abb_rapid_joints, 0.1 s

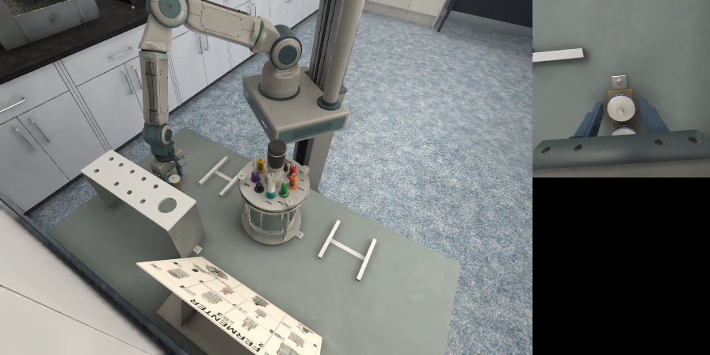R joints 5 61 26 103 -53 28 -69, 533 127 31, 0 0 -100, 81 58 0, 56. Torso joints 591. Base. Camera 471 856 840, -25 -58 -77, -93 37 3
MoveAbsJ [5.0,61.5,25.5,103.4,-52.7,28.1,-68.5], vmax, fine, tool0;
g_MoveTo 55.5;
Set_torso [590.5];
Set_base [0.0,0.0,0.0];

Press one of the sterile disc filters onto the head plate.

MoveAbsJ [4.5,62.2,25.0,103.0,-53.2,27.5,-68.1], vmax, fine, tool0;
Set_base [0.3,0.0,0.0];
